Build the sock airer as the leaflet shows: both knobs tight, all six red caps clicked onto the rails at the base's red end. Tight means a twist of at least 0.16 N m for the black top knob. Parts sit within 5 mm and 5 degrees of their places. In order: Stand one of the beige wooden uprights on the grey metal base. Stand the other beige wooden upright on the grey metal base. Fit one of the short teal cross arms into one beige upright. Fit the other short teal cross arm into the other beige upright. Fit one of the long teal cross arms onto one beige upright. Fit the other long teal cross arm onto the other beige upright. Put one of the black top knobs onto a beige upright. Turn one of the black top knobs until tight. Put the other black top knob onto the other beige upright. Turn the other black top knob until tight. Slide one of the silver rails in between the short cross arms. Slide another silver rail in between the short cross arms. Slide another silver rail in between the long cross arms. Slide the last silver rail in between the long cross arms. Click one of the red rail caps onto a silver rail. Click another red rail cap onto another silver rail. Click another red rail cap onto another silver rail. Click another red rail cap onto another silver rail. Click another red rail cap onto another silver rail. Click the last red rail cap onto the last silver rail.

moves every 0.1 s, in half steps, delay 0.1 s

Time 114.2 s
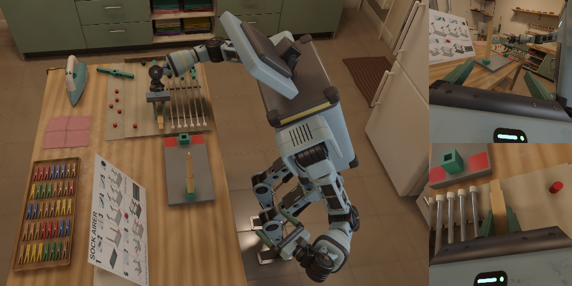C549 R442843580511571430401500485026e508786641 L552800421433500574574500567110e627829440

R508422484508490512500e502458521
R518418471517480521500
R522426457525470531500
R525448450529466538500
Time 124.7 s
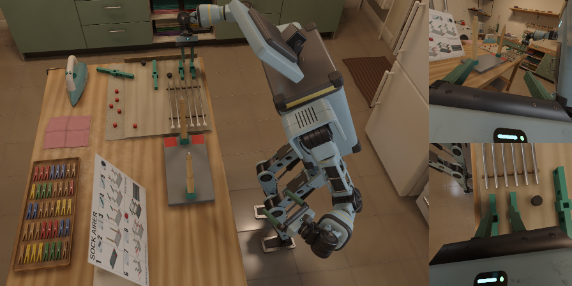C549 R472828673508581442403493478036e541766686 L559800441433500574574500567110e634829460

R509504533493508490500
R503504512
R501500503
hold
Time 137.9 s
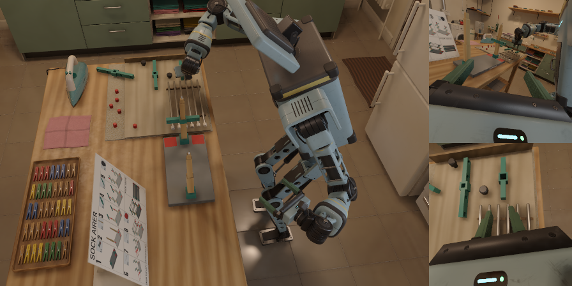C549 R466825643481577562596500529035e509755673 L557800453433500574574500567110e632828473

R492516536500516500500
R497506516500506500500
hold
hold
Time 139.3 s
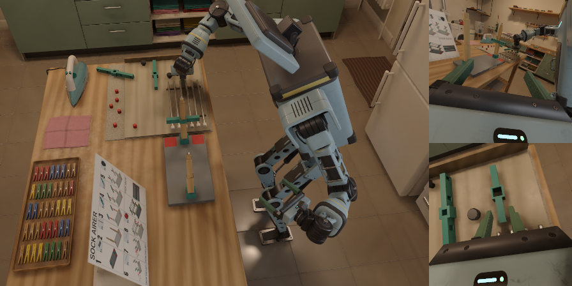C549 R463840661491577564599500514035e512760678 L557800453433500574574500567110e632829473

R498518514
hold
hold
hold
R500500500502500501465
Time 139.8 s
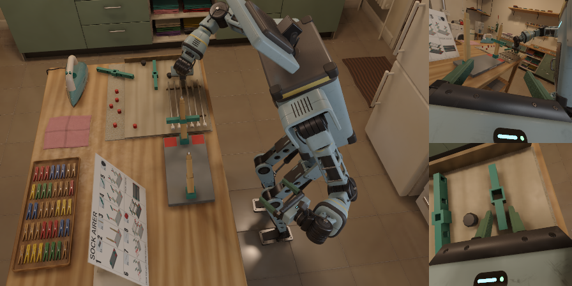C549 R462843663491577564599500515035e512762678 L557800453433500574574500567110e632829473

hold
hold
hold
hold
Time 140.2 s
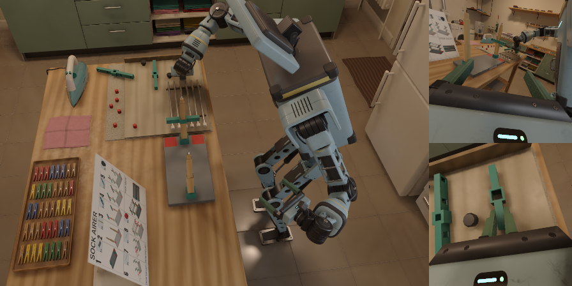C549 R462843663490576564599500515016e512763678 L557800453433500574574500567110e632829473

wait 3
R501474498
R502444496498498499500
R503416484498490499500e512458512
R504402471500482500500e513452510
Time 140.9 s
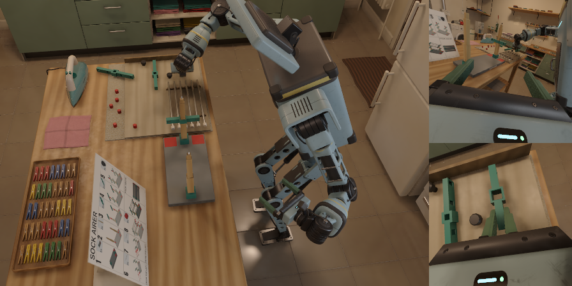C549 R462835663490577563599500516016e514760680 L557800453433500574574500567110e632829473

R506396450502472501500e512452508
R505400436500464500500e505456498
R507402428501460498500
R508404426501458498500
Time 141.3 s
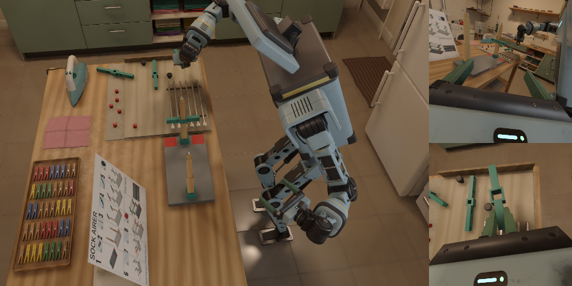C549 R463813651475577559592501538016e516750682 L557800453433500574574500567110e632829473

R508404425500458500500
R508404425500458500500e502450486
R508404425500458500500
R508404420500458500500
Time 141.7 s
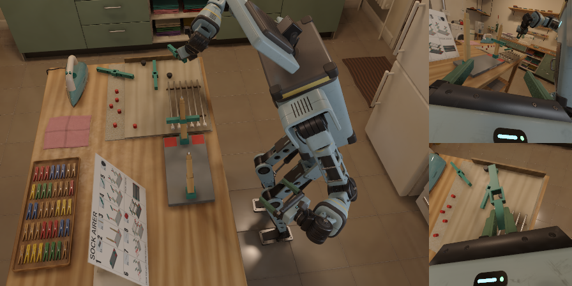C549 R465792635458576549576500565016e517740680 L557800453433500574574500567110e632829473

R509406418500458500500
R510408416500456500500
R513414409500456500500e499450469
R514424403500456500500e496450461
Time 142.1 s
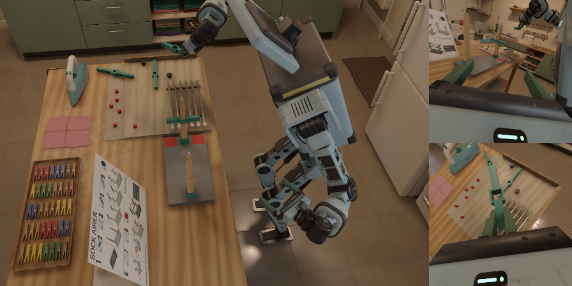C549 R468772617445576533551500586016e517730675 L557800453433500574574500567110e632829473

R516436393500456500500e489458453
R520448386497458501500e484464444
R520466381497460501500e480468438
R521478378500462500500
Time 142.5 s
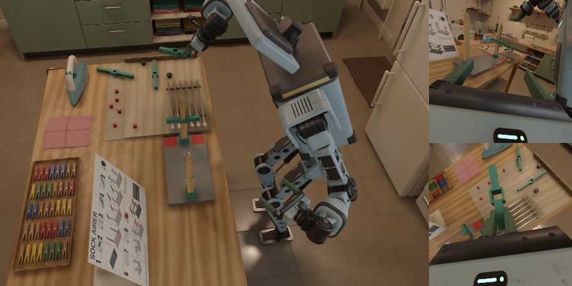C549 R472759593437576513521500598016e515721665 L557800453433500574574500567110e632829473

R522494376500466500500
R523504374498468499500
R524514377498474499500e478488410
R522520380499478502500
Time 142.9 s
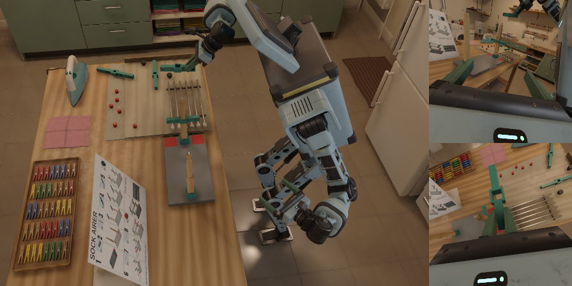C549 R477758566436577498496500600016e509717648 L557800453433500574574500567110e632829473

R523526389499484502500
R519530401500490500500
R514528427500494500500
R508520453
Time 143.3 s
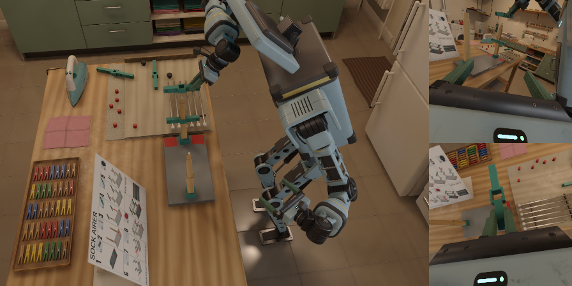C549 R482764544437577492486499599016e505716627 L557800453433500574574500567110e632829473

R506510478
hold
hold
hold
